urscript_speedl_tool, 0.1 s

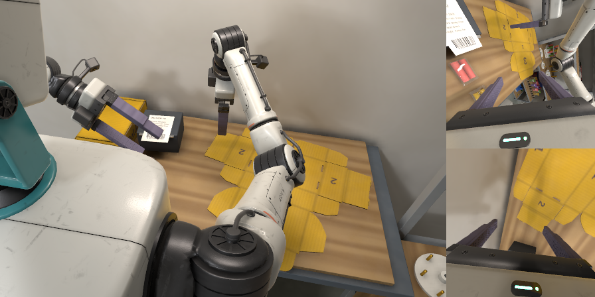R 24 577 728, 0 96 27, -6 27 -96, 128. L -157 518 532, 79 58 -18, 53 -81 -26, 100. Base. Camera 1517, 3 71 71, 100 -4 0

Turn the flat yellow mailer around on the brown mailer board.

speedl(in_tool([-0.062, 0.039, 0.093, -0.73, 0.20, 0.95]), a=5) # right
rq_move(0) # right
speedl(in_tool([-0.015, 0.006, 0.004, 0.00, 0.00, 0.00]), a=5) # left
rq_move(56) # left
set_base([0.000, 0.000, 0.00])
